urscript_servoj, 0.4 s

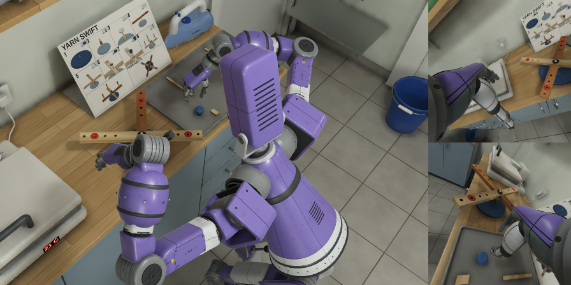R joints 137 78 -95 119 109 -61 -19, 448 -225 123, 0 1 -100, 52 85 1, 27, tips 15 17 124, 15 74 125, 6 44 74, -10 40 66. L joints 153 72 -61 120 100 -110 50, 375 279 336, 0 0 -100, -100 0 0, 96, tips 15 12 123, 21 -106 124, 4 -106 125, -13 -107 122. Torso joints 343. Base. Camera -130 843 1465, 25 -55 -80, -86 -50 8
servoj([2.3960, 1.3557, -1.6565, 2.0770, 1.9077, -1.0697, -0.3374]) # right
rq_move(184) # right
set_thumb([0.015, 0.017, 0.124]) # right
set_index([0.015, 0.074, 0.125]) # right
set_middle([0.006, 0.044, 0.074]) # right
set_ring([-0.010, 0.040, 0.066]) # right
servoj([2.6652, 1.2551, -1.0688, 2.1024, 1.7468, -1.9254, 0.8715]) # left
rq_move(0) # left
set_thumb([0.015, 0.012, 0.123]) # left
set_index([0.021, -0.106, 0.124]) # left
set_middle([0.004, -0.106, 0.125]) # left
set_ring([-0.013, -0.107, 0.122]) # left
set_torso([0.343])
set_base([0.000, 0.000, 0.0000])

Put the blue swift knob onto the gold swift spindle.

servoj([2.2796, 1.4233, -1.6821, 2.0319, 1.9613, -1.0435, -0.6175]) # right
rq_move(181) # right
set_index([0.015, 0.077, 0.125]) # right
set_middle([0.006, 0.044, 0.075]) # right
set_ring([-0.010, 0.040, 0.067]) # right
